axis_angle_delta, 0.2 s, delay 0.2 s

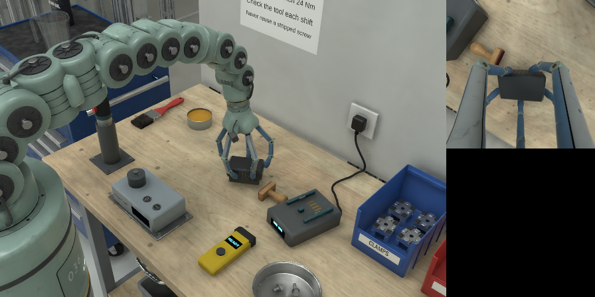R 493 418 47, 12 -6 -99, -42 90 -11, 80, tips 0 -39 193, 39 -13 193, 35 48 192, -23 32 195, -53 -17 192. Camera 447 -596 906, -1 79 -62, 100 2 0

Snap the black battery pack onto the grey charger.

position: 3.0 -3.0 8.7; rotation: -0.14 -0.02 0.99 13.7; gripper: 6.5; thumb: 0.0 1.8 -0.5; index: -0.6 0.2 -0.1; middle: -1.1 -1.5 -0.1; ring: 0.9 -1.3 -0.3; little: 1.4 0.5 -0.2
